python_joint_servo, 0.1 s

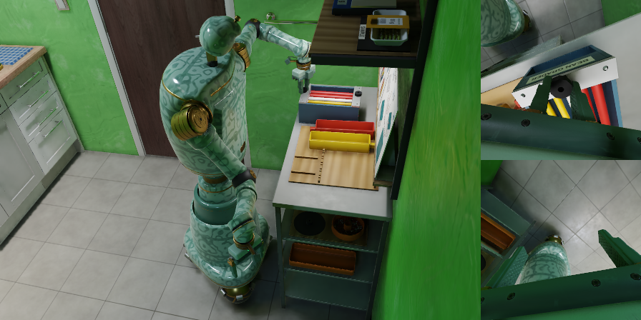R joints 37 -11 66 109 94 140 82, 322 -472 -4, 0 0 -100, -50 -86 0, 110. L joints 109 101 -111 127 114 -101 -152, 309 451 143, 0 0 -100, 50 87 0, 29. Torso joints 323. Base. Camera 712 -1287 1255, -31 69 -65, 94 33 -10
right.servo_j([0.640, -0.196, 1.154, 1.904, 1.633, 2.437, 1.439])
right.gripper.move(0.110)
left.servo_j([1.901, 1.758, -1.930, 2.208, 1.985, -1.754, -2.661])
left.gripper.move(0.029)
torso.move(0.323)
base.move(0.000, 0.000, 0.000)

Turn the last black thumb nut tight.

right.servo_j([0.640, -0.196, 1.155, 1.905, 1.632, 2.438, 1.437])
left.servo_j([1.905, 1.761, -1.931, 2.209, 1.988, -1.760, -2.590])
left.gripper.move(0.042)
